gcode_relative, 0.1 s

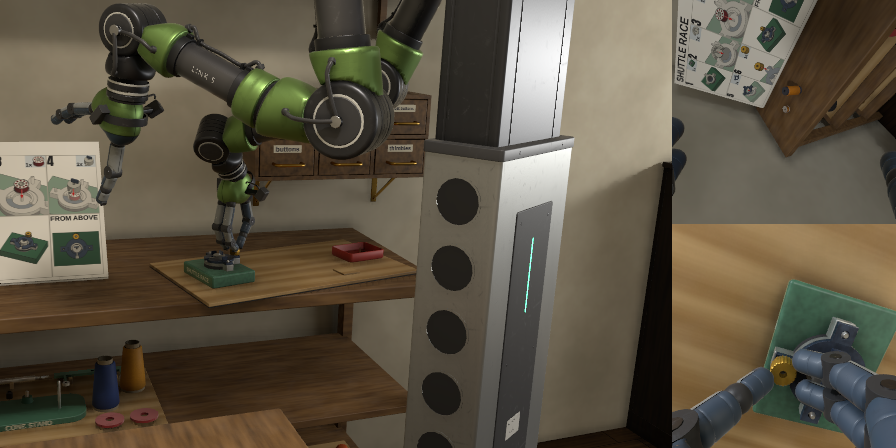R 520 -116 81, -2 1 -100, -10 99 1, 13, tips 0 -15 146, 12 14 147, -12 15 146. L 451 301 310, 77 0 -64, -64 0 -77, 126, tips 0 75 145, 12 -74 147, -12 -74 147. Base. Camera -605 1053 512, 58 -78 -23, -80 -60 5

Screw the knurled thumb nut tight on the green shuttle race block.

T1 G91 G1 X-0.8 Y0.0 Z0.1 A0.2 B-0.4 C11.9 S13.2
